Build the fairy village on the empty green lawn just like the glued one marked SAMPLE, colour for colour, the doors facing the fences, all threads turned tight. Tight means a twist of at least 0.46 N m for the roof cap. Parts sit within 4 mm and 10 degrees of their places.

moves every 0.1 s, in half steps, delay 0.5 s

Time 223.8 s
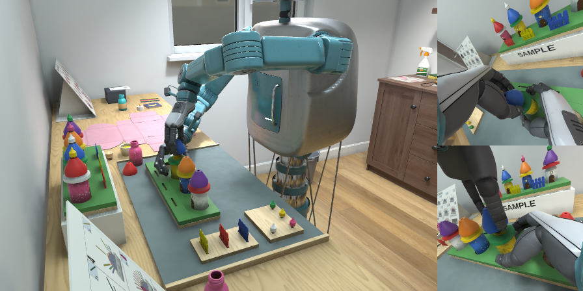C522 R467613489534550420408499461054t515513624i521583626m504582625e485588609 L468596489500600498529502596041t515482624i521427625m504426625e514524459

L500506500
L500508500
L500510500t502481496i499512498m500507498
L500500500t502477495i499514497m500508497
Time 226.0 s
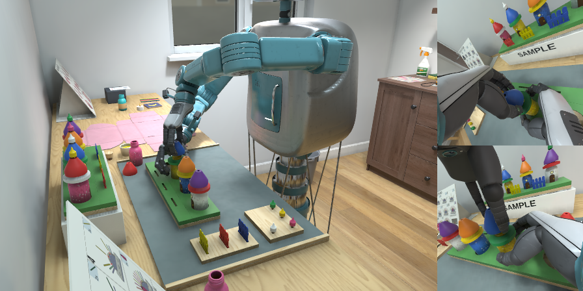C522 R467613489534550421408500461050t515514624i521579626m504579625e485588609 L467597489502600496529503596040t515482624i521427626m504426625e514525460

L500508500t500483497i499511498
L500510500t501479496i499513497m500507498
L500500500t501476495i499515497m500509498
Lt502475494i499516496
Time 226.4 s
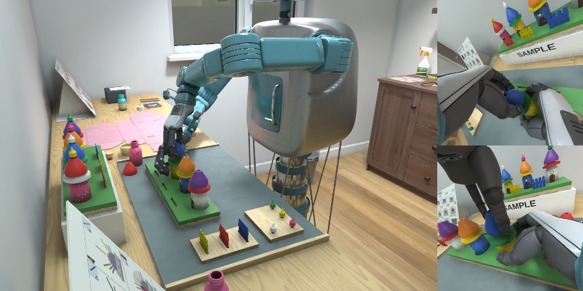C522 R467613489534550421408500461050t515514624i521579626m504579625e485588609 L467598488501600497529503596040t517482624i521427626m504426625e514525459

hold
hold
hold
hold
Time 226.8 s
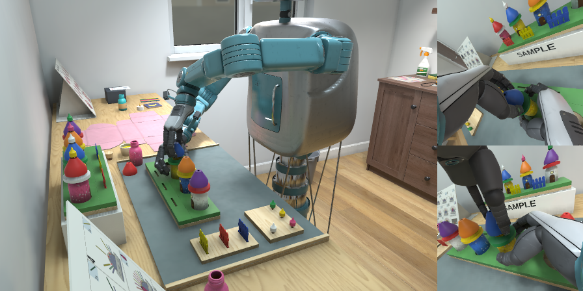C522 R467613489534550421408500461050t515514624i521579626m504579625e485588609 L467598488500600497529503596040t516482624i521427625m504426625e514526459

L502496501497500500500t500481496i500513497m501508498
L503492503494500500500t500482497i500512498m501507498
Lt500485497i500511498m501506498
Li499510498
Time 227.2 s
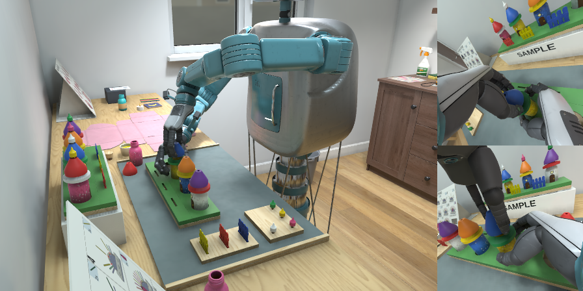C522 R467613489534550421408500461050t515514624i521579626m504579625e485588609 L467598488501600497529503596040t516481624i520427625m504426625e514526459

Li499509498
Lm500505499
hold
L498500499503500500500t500483497i500510498m500506499
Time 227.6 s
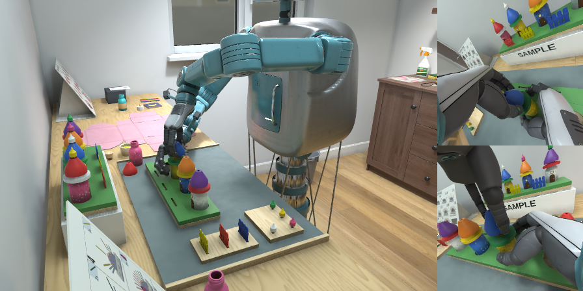C522 R467613489534550421408500461050t515514624i521579626m504579625e485588609 L467597489500600494529505596040t516482624i521427626m505426625e513525460

L498504499506500500500
L498506499506498500500
L498506499
L498504499502500501500
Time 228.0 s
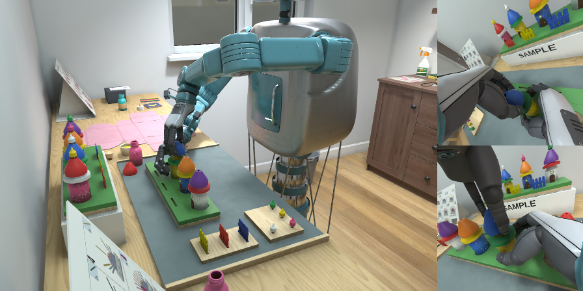C522 R467613489534550421408500461050t515514624i521579626m504579625e485588609 L467597489500600494529505595041t516482624i521427625m505426625e513525460

L500504500
L500506500
L500510500
L500500500t501480496i499512497m500507497
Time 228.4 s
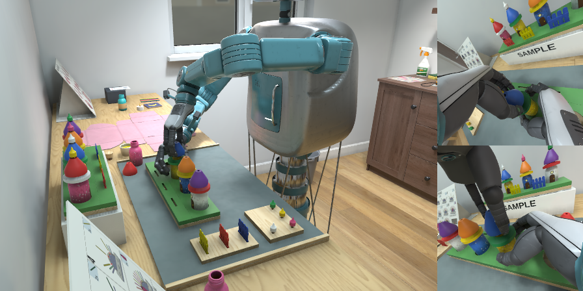C522 R467613489534550421408500461050t515514624i521579626m504579625e485588609 L467598489501600497528503596040t516482624i521427626m504426625e514526459

Lt502478496i499514497m500508498
hold
hold
Lm501508498
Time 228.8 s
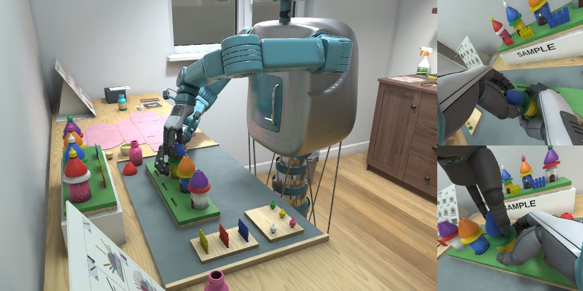C522 R467613489534550421408500461050t515514624i521579626m504579625e485588609 L467598488500600498529502596040t515482624i521427626m504426625e514526459

hold
hold
L502498501499500502500t501480496
L502494501497500503500
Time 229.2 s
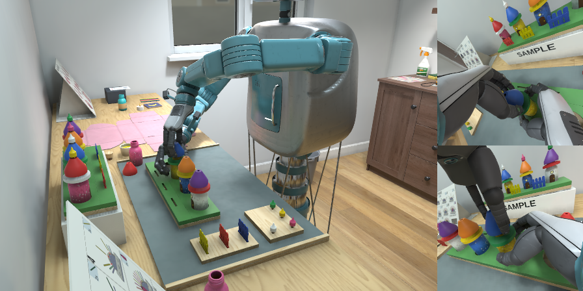C522 R467613489534550421408500461050t515514624i521579626m504579625e485588609 L467598488500600498529502596040t516482624i521427625m504426625e514526459

L502492501496500505500t501487497i499509498m500506498
hold
Lt501486497
Lt501483497
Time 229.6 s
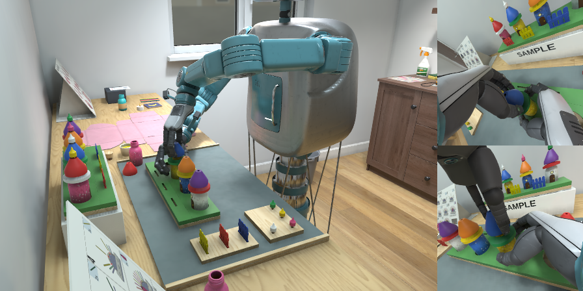C522 R467613489534550421408500461050t515514624i521579626m504579625e485588609 L467598489500600498529502596040t516482625i521427625m504426625e514526459

Lt501478495i499513497m501507498
Lt501473494i499516496m501509498
L500504497501500498500t501472493i500517496
L500508494
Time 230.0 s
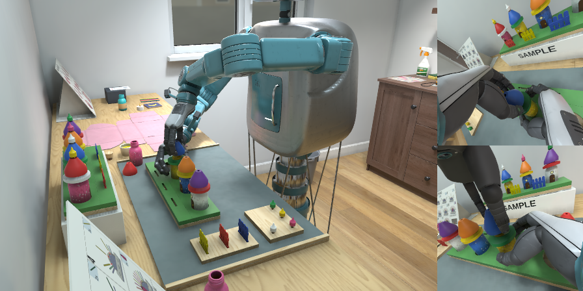C522 R467613489534550421408500461050t515514624i521579626m504579625e485588609 L467597489498600496529505596041t516483624i521428625m504426625e514525459

L500508494501500498500t500482497i500512498m500507498
L500506497t501484497i499511498
L500506500i499510498m500506498
hold
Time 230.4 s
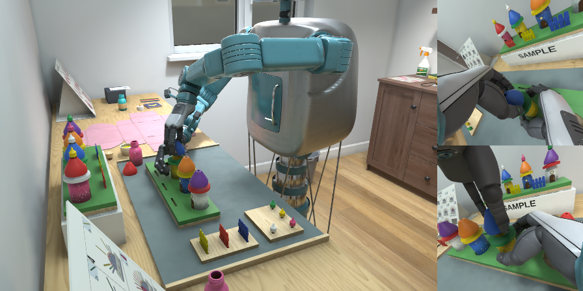C522 R467613489534550421408500461050t515514624i521579626m504579625e485588609 L467597489498600496529504596040t516482624i521428625m505426625e514525459

L500500500t501481496i499511497m500507498
Lt501480496i499512497
hold
hold
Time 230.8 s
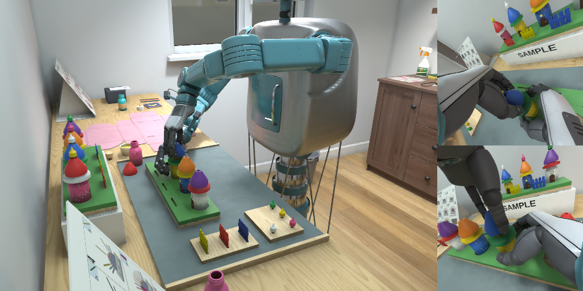C522 R467613489534550421408500461050t515514624i521579626m504579625e485588609 L467598488499600497529504596040t516482624i521428626m504426625e514526458

hold
hold
L499496504t501481497i500511498m501507498
L499492507498500499500t500483497i500510498
hold
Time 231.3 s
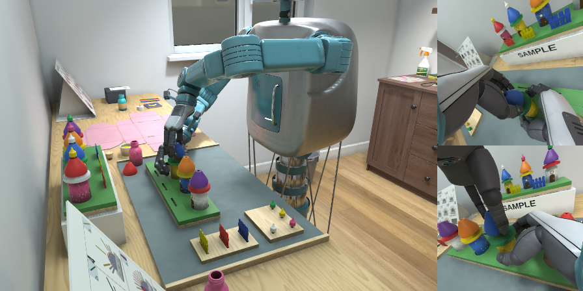C522 R467613489534550421408500461050t515514624i521579626m504579625e485588609 L467598488499600497529504596040t516482624i521427625m504426625e514526458

hold
hold
hold
L503502500
L503506500503500500500
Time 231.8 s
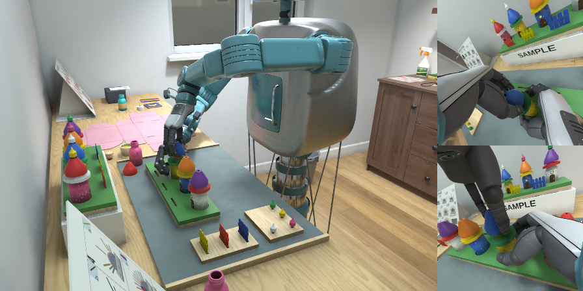C522 R467613489534550421408500461050t515514624i521579626m504579625e485588609 L467597489499600496529504596040t516482624i521427625m504426625e514526459

L501506498
L500506500
L500504500
L500506500
L498508499
L498510499t501482497i499511498
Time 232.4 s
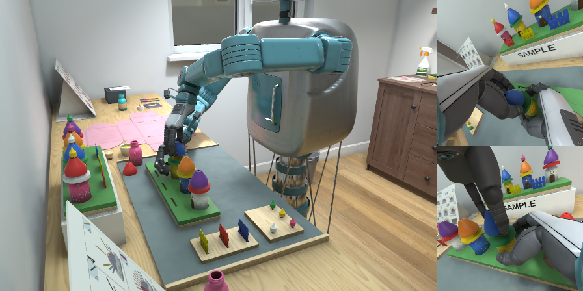C522 R467613489534550421408500461050t515514624i521579626m504579625e485588609 L467598489500600497529503596040t516482624i521427625m504426625e514526459

L500500500t502478496i499513498m500508498
Lt502477495i499514497
hold
hold
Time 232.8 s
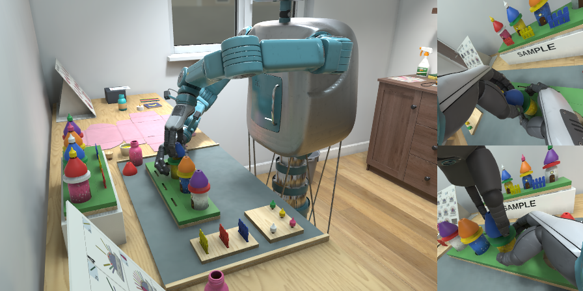C522 R467613489534550421408500461050t515514624i521579626m504579625e485588609 L467598489499600497529503596040t515482624i521427625m504426625e514527459

hold
hold
L497496500498500493500
L494492500496500486500t501479496i499513497
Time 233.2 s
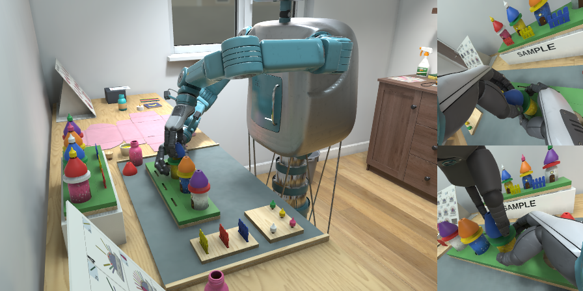C522 R467613489534550421408500461050t515514624i521579626m504579625e485588609 L467598489499600497529503596040t516482624i521428626m504426625e514527459

L493492502495500485500t501483497i500511498m501507498
L496494502496500486500t501486497i500509498m501506498
Li500508498
hold
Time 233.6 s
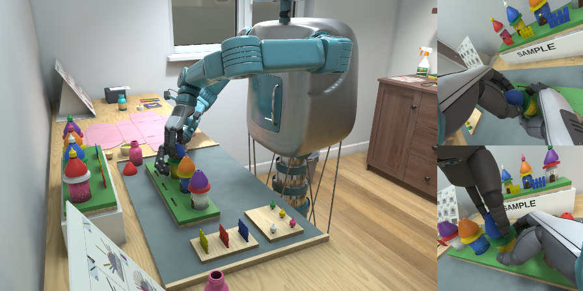C522 R467613489534550421408500461050t515514624i521579626m504579625e485588609 L467598489500600497529503596040t516482624i521428625m504426625e514527459

Lt500484497i499509498
Lt501480496i499511498m500507498
Lt501477495i499514497m500508498
L498502499500500503500t501473493i499516496m500509497
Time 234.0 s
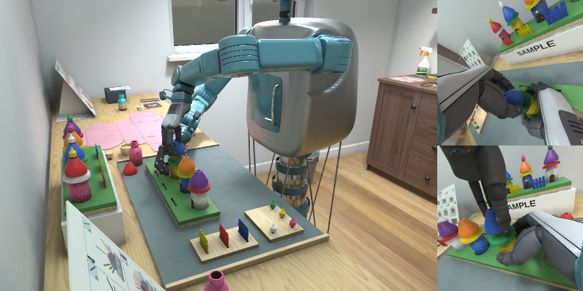C522 R467613489534550421408500461050t515514624i521579626m504579625e485588609 L467597489510599494529503596040t516482624i521428625m505426625e512526462

L498506496504500508500t501476495i499514497m500508498
L498508496505500510500t500482497i500511498m500507499
L500506497t500483497
L500504500i500510498m501507498
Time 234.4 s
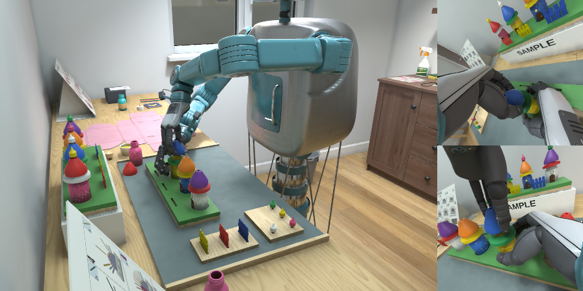C522 R467613489534550421408500461050t515514624i521579626m504579625e485588609 L467597489510599494529502596040t516482624i521428625m504426625e512526462

L500506500t500484497m501506498
L501508498
L500500500t501482497i499511498m500507498
Lt501479496i499513497m500508498
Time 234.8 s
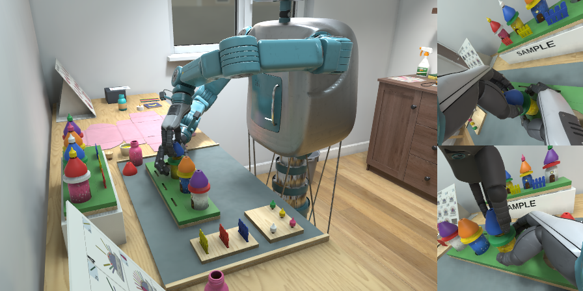C522 R467613489534550421408500461050t515514624i521579626m504579625e485588609 L466598488506600496529502596040t516482624i521427625m504426625e513527460

hold
hold
hold
hold
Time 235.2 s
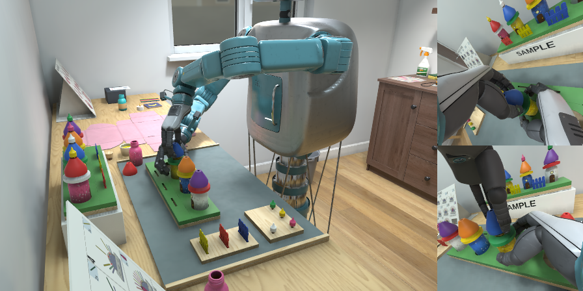C522 R467613489534550421408500461050t515514624i521579626m504579625e485588609 L466598488505600497529502596040t516482624i521428625m504426625e513527460

L503500500t501480496i500512497
L504496501t500485497i500509498m501506498
L504492501499500502500
Lt500484497
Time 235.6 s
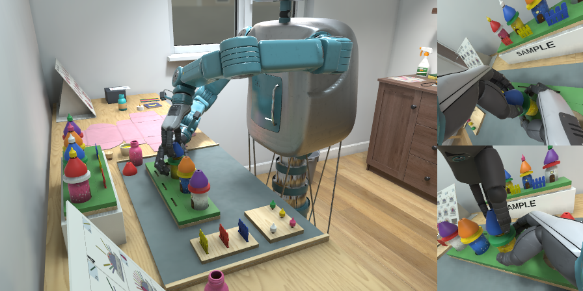C522 R467613489534550421408500461050t515514624i521579626m504579625e485588609 L466598488505600497529502596040t516482624i521428625m504426625e513527460

L502496501i499510498
Lt501483497
L500500500t501482497
hold
L500502500
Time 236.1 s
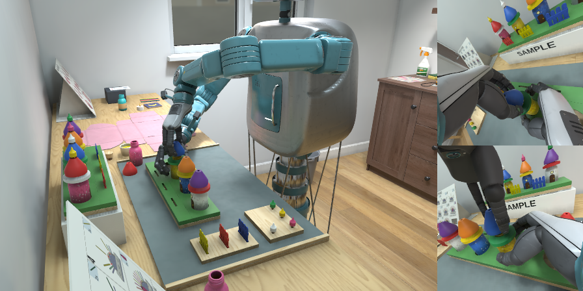C522 R467613489534550421408500461050t515514624i521579626m504579625e485588609 L467597488505600496529502596040t516482624i521428625m505426625e513526460

L501506498
L501508496
L501506496
L500504500
L499506502
L499508502i500511498
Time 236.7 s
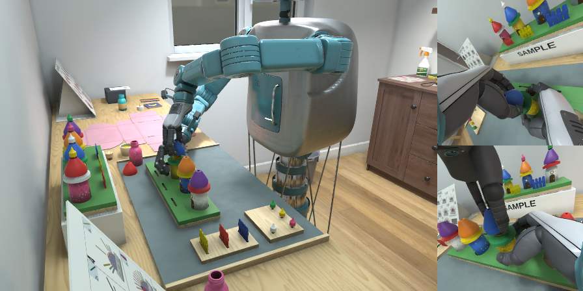C522 R467613489534550421408500461050t515514624i521579626m504579625e485588609 L467597489505600496529502596040t516482624i521427625m505426625e513527460

L500500500t501479495i500512497m500508498
Lt502477495i499514497
Lm500509498
hold
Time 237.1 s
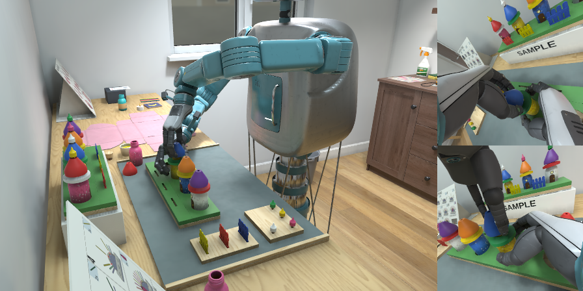C522 R467613489534550421408500461050t515514624i521579626m504579625e485588609 L467598488505600496529502596040t516482624i521427625m505426625e514527460

hold
hold
Lt502479496i500513497
L500496503t501485497i500510498m500506498
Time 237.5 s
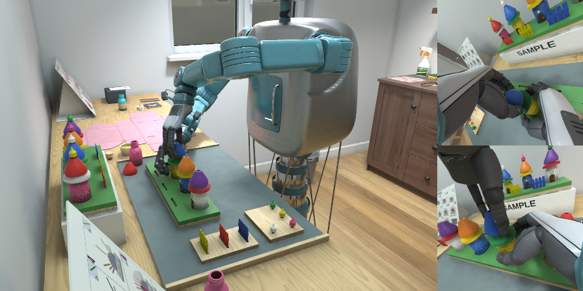C522 R467613489534550421408500461050t515514624i521579626m504579625e485588609 L467598488505600496529502596040t515482624i521428625m504426625e514527460

L499492504t501484497
L499494504i499509498
hold
hold
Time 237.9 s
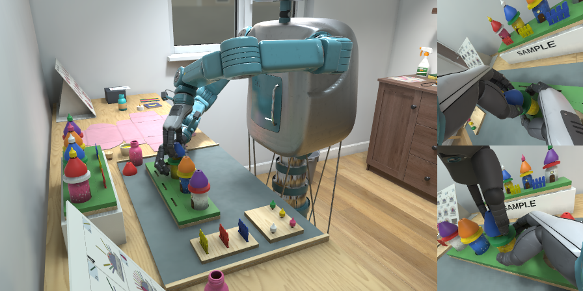C522 R467613489534550421408500461050t515514624i521579626m504579625e485588609 L467598488505600496529502596040t516482624i521428625m504426625e514527460

L500500500501500498500
hold
hold
R502500501
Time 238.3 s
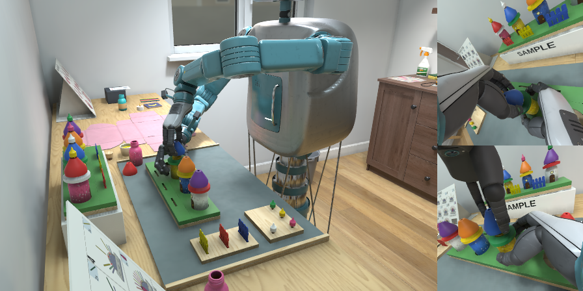C522 R467613489534550421408500461050t515514624i521579626m504579625e485588609 L467597489505600496529502596040t516482624i520427625m504426625e513527460

R502500504 L500504500502500504500
L500506500
L500506500
L500504500
L500504500t500483497i500510498
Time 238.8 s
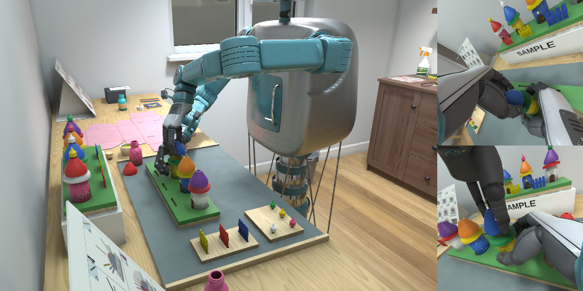C522 R467613489534550421408500461050t515514624i521579626m504579625e485588609 L467597489506600497529502596040t516482624i520427625m504426625e513527460

L500506500
L500510500
L500500500t500480496i500512498m501507499
Lt500478495i500513497m501508498
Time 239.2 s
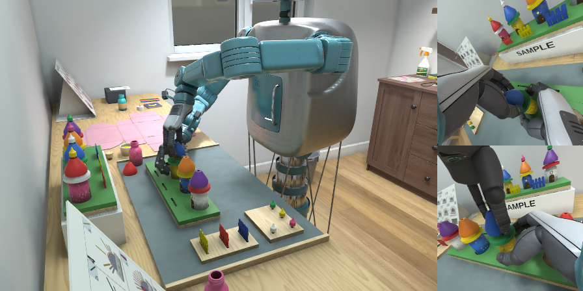C522 R467613490534550421408500461050t515514624i521579626m504579625e485588609 L467598489504600497529502596040t516482624i520427625m504426625e514527460

hold
Lt501478495
hold
hold
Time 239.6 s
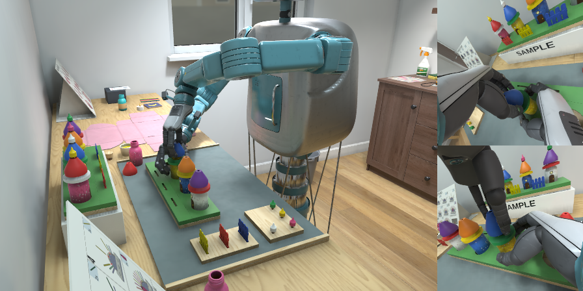C522 R468613490534550421408500461050t515514624i521579626m504579625e485588609 L467598489503600497529502596040t516482624i521428625m504426624e514528460

L500496500500500497500t501479495i499512497m500508498
L498492499500500494500t501483497i499509498m500506499
L498492499
hold
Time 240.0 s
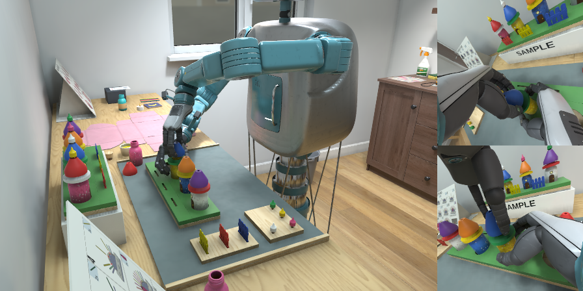C522 R467613490534550421408500461050t515514624i521579626m504579625e485588609 L467598489504600497529502596040t515482624i521428625m504426625e514527460

Lt501484497
hold
hold
L500502500
L499504502498500499500
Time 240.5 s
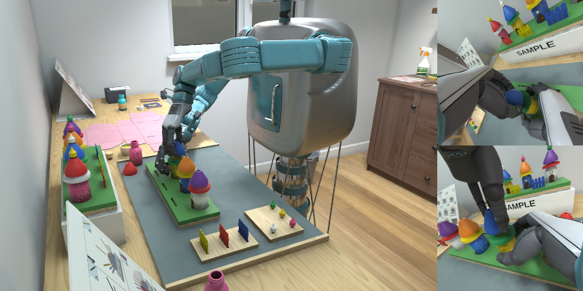C522 R467613490534550421408500461050t515514624i521579626m504579625e485588609 L467597489506600497529501596040t515482624i521428625m504426625e513527460

L500506503
L502506501498500499500
L500506500
L500504500
L500506500
L500510500t502483497i499510498m501507498
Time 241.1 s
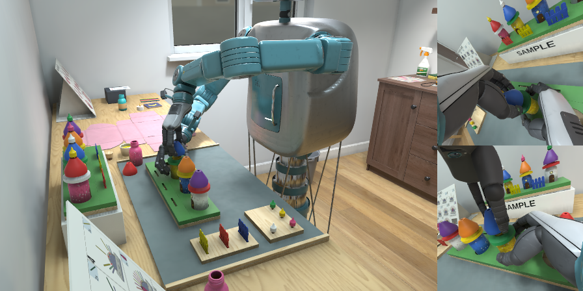C522 R467613490534550421408500461050t515514624i521579626m504579625e485588609 L467597489507600496529501596040t515482624i521428625m504426625e513527461

L500500500t502480496i499512498m501508498
Lt502478495i499513497
Lm500508498
hold
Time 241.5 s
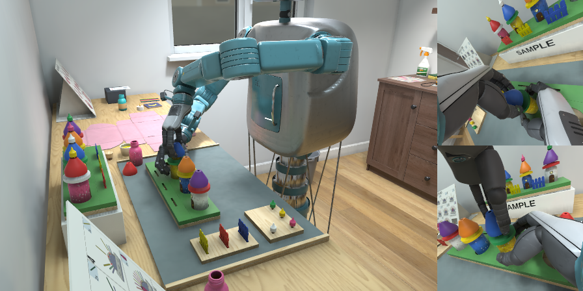C522 R467613490534550421408500461050t515514624i521579626m504579625e485588609 L467598489507600496529502596040t515482624i521428625m504426625e513528461

hold
hold
Lt501480496i500512498
L497498500500500494500t500484497i500509498m501506498
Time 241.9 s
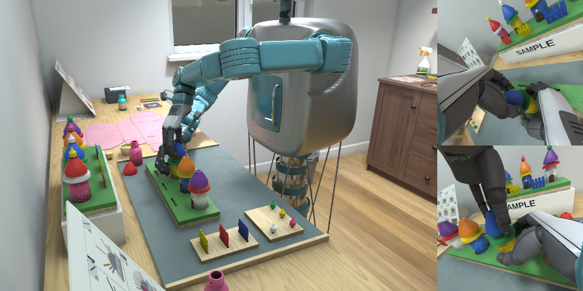C522 R467613490534550421408500461050t515514624i521579626m504579625e485588609 L467598489507600496529502596040t516482624i521428625m504426625e513528461

L494496500500500487500
L492496501500500482500
L492496501497500482500
L495500503496500486500
L499502502496500492500
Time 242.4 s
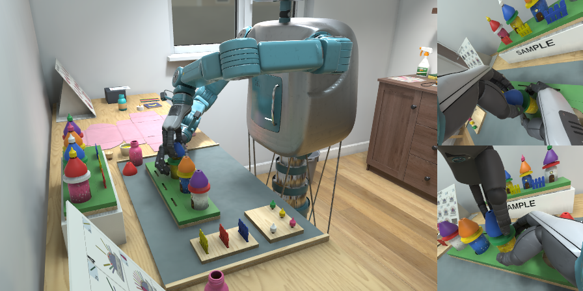C522 R467613490534550421408500461050t515514624i521579626m504579625e485588609 L467598489507600496529502596040t516482624i521428625m504426625e513528461

L500504500498500496500
hold
L500502500
hold
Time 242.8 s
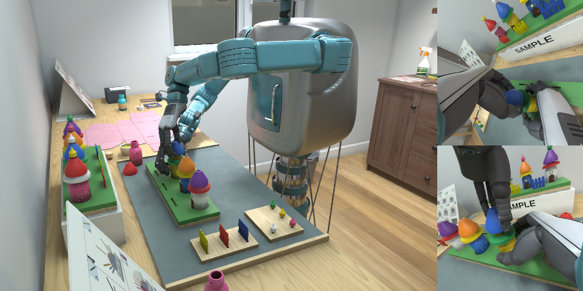C522 R467613490534550421408500461050t515514624i521579626m504579625e485588609 L466597489519598495529499596040t516482624i521427625m505426625e511528465

L501502498
L503500497
L504500498
hold
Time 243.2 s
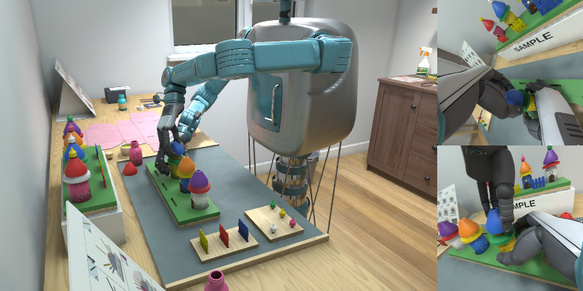C522 R467613490534550421408500461050t515514624i521579626m504579625e485588609 L466598489522597494529499596040t516482624i521427625m505426625e510529466

L503500500502500504500
L503500500504500511500
L504502498504500514500
L504502498504500514500
L503504500504500511500
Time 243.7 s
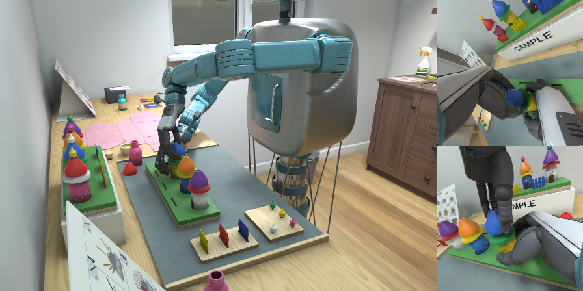C522 R467613490534550421408500461050t515514624i521579626m504579625e485588609 L466598489522597494529499596040t516482624i521427625m505426625e511529466

L500504500
L500506500
L499506502
hold
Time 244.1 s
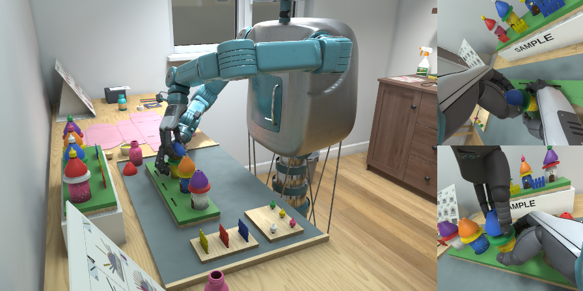C522 R467613490534550421408500461050t515514624i521579626m504579625e485588609 L467598489515599496529500596040t516482624i521427625m505426625e512529462

L500502500
Lt501481496i499511498m500507498
Lt501478495i499513497m500508498
Lt501476495i499515497m500509498
